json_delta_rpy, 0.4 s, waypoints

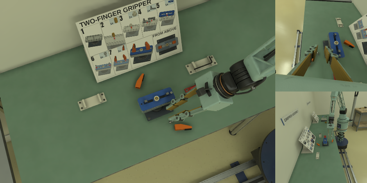R 759 351 96, 46 42 -78, 67 -74 -1, 33. Base. Camera 680 740 1244, 20 -31 -93, -85 -52 -1

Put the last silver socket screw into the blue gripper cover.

{"arm": {"position": {"x": -3.1, "y": 16.5, "z": -49.9}, "rotation": {"roll": -6.0, "pitch": 5.9, "yaw": -3.7}}, "base": {"forward": 0.0, "left": 0.1, "turn_left": 0.0}}
